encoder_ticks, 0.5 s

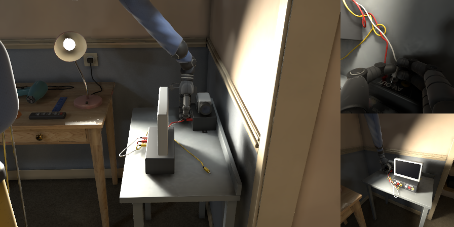R joints 136 94 119 51 3 56 138, -134 -1035 29, -21 36 -91, 59 -70 -41, 0, tips 0 -14 159, 15 8 165, -15 10 160. Torso joints 880. Base. Camera -954 125 787, 55 -70 -46, -79 -62 0
3593,3118,3401,2627,2079,2690,3619,0,0,-14,159,15,8,165,-15,10,160,880,0,0,2048

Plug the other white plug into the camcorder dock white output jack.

3666,3133,3361,2587,1988,2738,3549,0,0,-4,152,15,-6,154,-15,0,155,880,0,0,2047
